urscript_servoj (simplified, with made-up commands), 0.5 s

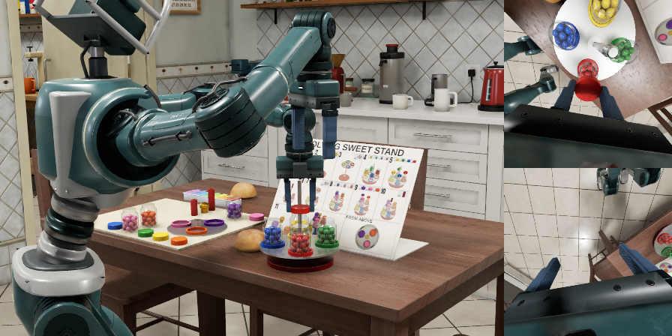R joints 129 76 -96 113 -68 115 -139, 339 -362 370, -1 0 -100, 0 100 0, 110. L joints 91 15 -96 81 92 -84 -48, 494 24 161, 0 -1 -100, 91 -40 0, 44. Torso joints 364. Base. Camera -233 -1522 575, 36 92 -18, 93 -37 -2
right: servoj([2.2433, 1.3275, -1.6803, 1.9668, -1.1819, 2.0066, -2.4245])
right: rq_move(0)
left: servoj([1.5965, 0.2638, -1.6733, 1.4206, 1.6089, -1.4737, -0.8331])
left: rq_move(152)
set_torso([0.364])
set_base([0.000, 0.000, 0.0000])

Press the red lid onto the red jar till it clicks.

left: servoj([1.5639, 0.2664, -1.6876, 1.4186, 1.5807, -1.4451, -0.8355])
left: rq_move(177)
set_base([0.000, 0.000, -0.0002])
